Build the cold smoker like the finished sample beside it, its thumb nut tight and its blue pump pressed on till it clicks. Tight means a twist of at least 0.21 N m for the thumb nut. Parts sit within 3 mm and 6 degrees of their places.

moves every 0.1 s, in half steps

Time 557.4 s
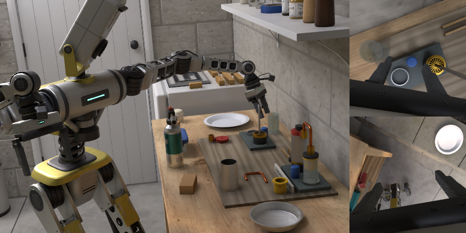C517 R411616540516597484429500430110e337592552 L584661759532593485456500410063e496597756

L523484528492442483500
L523492530494438480500
L522496536498434478500
L522498536500432476500
L522498536502432476500
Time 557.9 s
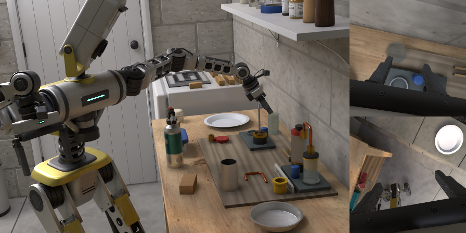C517 R411616540516597484429500430110e337592552 L590660768553585508514501401063e491594760

L519498534504436480500
L517498530504442481500
L510498523505456485500
L506500518503470492500
L503498510502484496500
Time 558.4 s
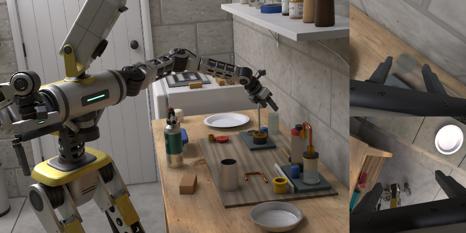C517 R411616540516597484429500430110e337592552 L593659774554577533552500415063e494595758

hold
hold
hold
L504520504
L511540505
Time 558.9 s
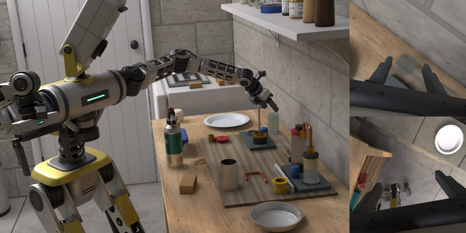C517 R411616540516597484429500430110e337592552 L593662775554577534553500415063e495595757

L515554507
L517554508
L513544509
L509532507
L506518503
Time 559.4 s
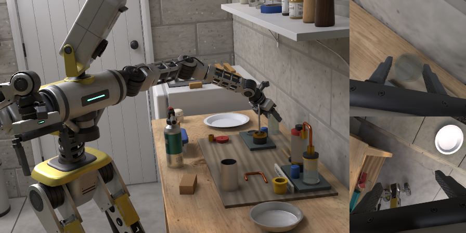C517 R411616540516597484429500430110e337593552 L597673777554577534553500415063e501601752

hold
hold
L500500500500500500479
hold
hold
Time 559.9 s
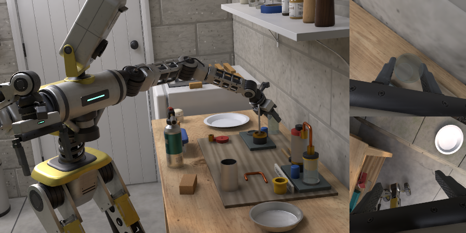C517 R411616540516597484429500430110e337593552 L597674777554577534553500415049e502602752

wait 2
L500500498500500500491
hold
L500500500
hold
L500496500
L498478500
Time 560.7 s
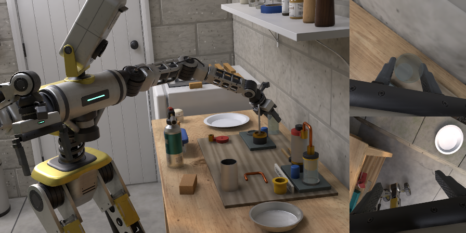C517 R411616540516597484429500430110e337593552 L597673776554577534553500415049e501602752

L492456499
L471438491
L452432483
L438438478e438454542
L433452474e435460537
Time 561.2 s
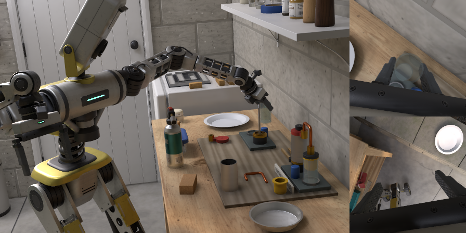C517 R411616540516597484429500430110e337592552 L586657773555577534553500415049e490592760

L442472478e450468525
L454492482e463478516
L460520486e475490511
L465540487
L473544491
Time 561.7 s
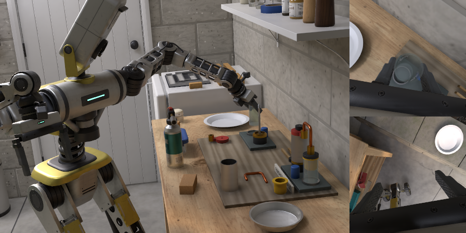C517 R411616540516597484429500430110e337592552 L575660768554577534553500415049e481587765

L483536494
L492520497
L498508498
hold
hold
hold
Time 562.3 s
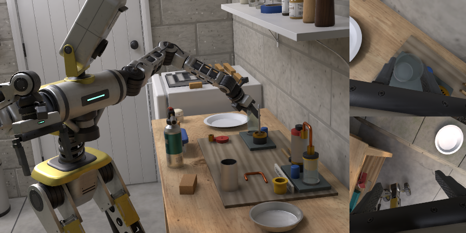C517 R411616540516597484429500430110e337592552 L573664768554577534553500415049e482587764

L500508502
L502516502
L502518502
L500518502
L500516500
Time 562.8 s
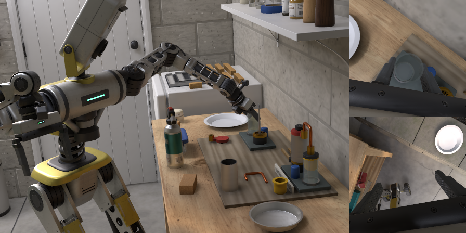C517 R411616540516597484429500430110e337592552 L573668768554577534553500415049e483588764

L500516498
hold
hold
L500502500500500500514
hold
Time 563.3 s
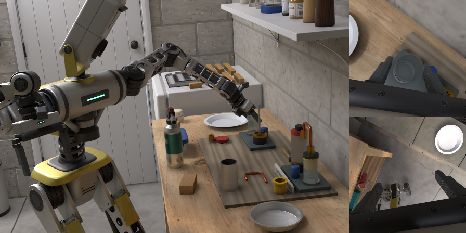C517 R411616540516597484429500430110e337592552 L573670768554577534553500415063e484589764

hold
hold
L498496500
L494478497
L487456491
L480432482498498502500
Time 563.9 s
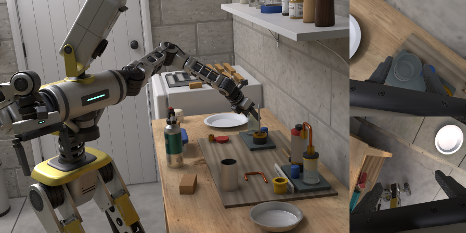C517 R411616540516597484429500430110e337592552 L572665767554577534553500415063e481587764

L475414474496498504508
L476410462495494509500
L477414452491492513500
L481426450489490515500
L483438451489490513500
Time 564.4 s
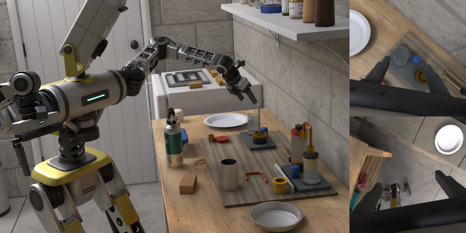C517 R411616540516597484429500430110e337592552 L566643757546583532558500418071e475582766

L485462453491490513500
L485486449489490515500
L479506434486488517500
L473518414480484522500e545530486
L468522401476482524500
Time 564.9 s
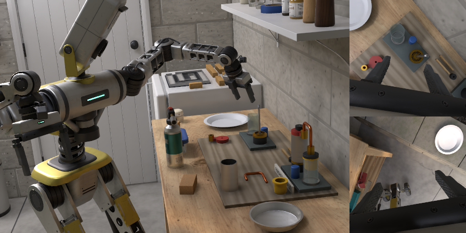C517 R411616540516597484429500430110e337592552 L560639740529592526567500426071e483585764

L468524397474480525500
L466524397474480525500
L467524395474480525500
L467522395472480523500
L467522395472480521500
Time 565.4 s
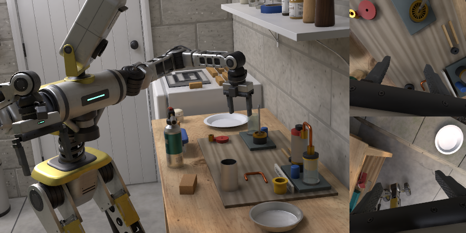C517 R411616540516597484429500430110e337592552 L551645712504600505579500439071e495593757

L467520395472482521500
L469520394470482519500
L471520394468480517500
L469520394468480517500
L469518393467480515500
